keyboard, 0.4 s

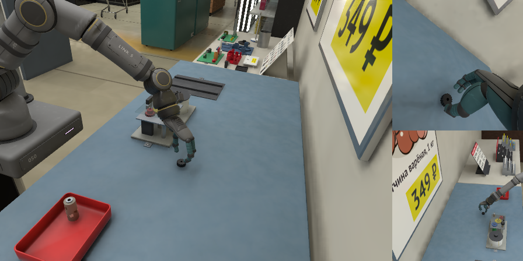R 2 482 613, 0 100 0, 68 0 -73, 38, tips 12 14 104, 18 65 105, 3 65 106. Base. Camera 528, 5 55 84, 100 -9 0

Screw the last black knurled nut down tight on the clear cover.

> f3
